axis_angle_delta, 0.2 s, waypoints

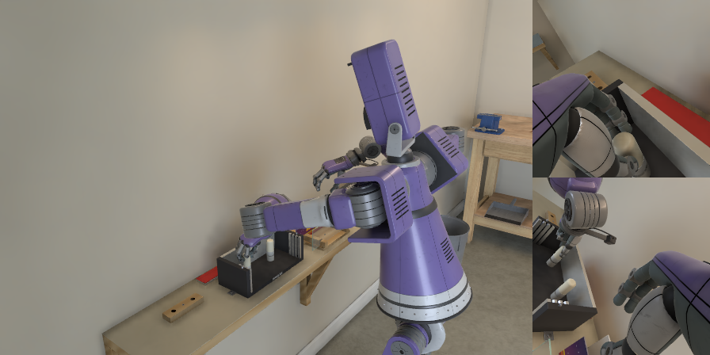R 391 -210 263, 36 11 -93, 56 77 31, 44, tips 15 17 124, 24 76 125, 6 76 125, -10 40 66. L 501 118 91, 26 0 -97, -28 -96 -8, 25, tips 15 -27 124, 24 -66 125, 6 -66 125, -10 -40 66. Base. Camera -498 1185 941, 60 -71 -36, -77 -64 -3

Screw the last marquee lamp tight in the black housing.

right position: 0.1 0.0 0.0; rotation: 0.55 -0.73 0.41 0.3; gripper: 4.4; thumb: 0.0 0.0 0.0; index: 0.0 0.0 0.0; middle: 0.0 0.0 0.0; ring: 0.0 0.0 0.0
left position: 0.0 0.0 0.1; rotation: -0.27 0.68 -0.68 0.5; gripper: 0.8; thumb: 0.0 0.0 0.0; index: 0.0 0.5 0.0; middle: 0.0 0.4 0.0; ring: 0.0 0.0 0.0
base: 0.0 -0.1 0.0
